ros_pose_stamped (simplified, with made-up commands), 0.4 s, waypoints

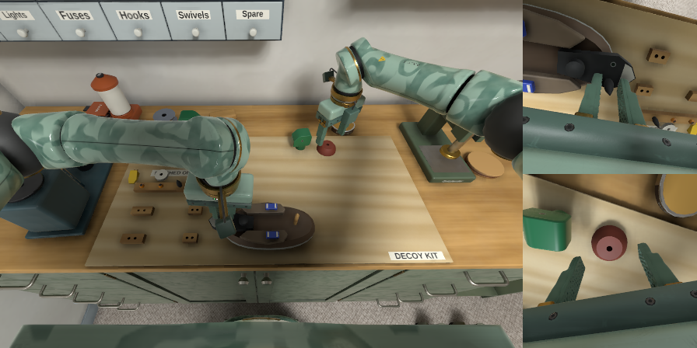R 590 -197 66, 1 -1 -100, 51 -86 1, 71. L 338 80 87, 3 9 -100, 2 100 9, 21. Base. Head 0 54. Camera 130 0 511, 59 0 -81, 0 -100 0
right_pose: {position: {x: 0.5902, y: -0.1974, z: 0.0660}, orientation: {x: 0.964, y: 0.265, z: 0.002, w: 0.003}}
right_gripper: {position: 0.0706}
left_pose: {position: {x: 0.3381, y: 0.0797, z: 0.0868}, orientation: {x: 0.010, y: 0.999, z: 0.044, w: 0.012}}
left_gripper: {position: 0.0214}
base: {forward: 0.0000, left: 0.0000, turn_left: 0.000}
head: {pan: 0.001, tilt: 0.941}

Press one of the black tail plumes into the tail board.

right_pose: {position: {x: 0.5904, y: -0.1976, z: 0.0658}, orientation: {x: 0.964, y: 0.265, z: 0.002, w: 0.003}}
left_pose: {position: {x: 0.3393, y: 0.0804, z: 0.1190}, orientation: {x: -0.001, y: 0.999, z: 0.044, w: 0.011}}
left_gripper: {position: 0.0218}
base: {forward: -0.0001, left: -0.0002, turn_left: 0.000}
head: {pan: 0.003, tilt: 0.942}
